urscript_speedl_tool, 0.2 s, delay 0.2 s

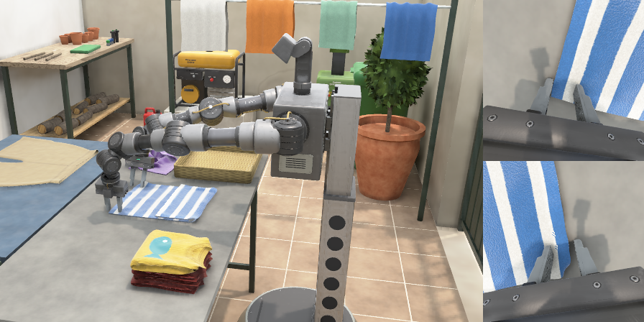R -429 903 1996, -13 95 -29, -98 -8 21, 35. L -475 905 1773, -2 98 18, 99 5 -16, 35. Base. Camera 923, 1 37 93, 100 -1 0

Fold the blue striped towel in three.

speedl(in_tool([-0.001, 0.000, 0.002, 0.00, 0.00, 0.00]), a=5) # right
rq_move(205) # right
speedl(in_tool([-0.001, -0.002, 0.006, 0.00, 0.00, 0.00]), a=5) # left
rq_move(205) # left
set_base([0.000, 0.000, 0.00])
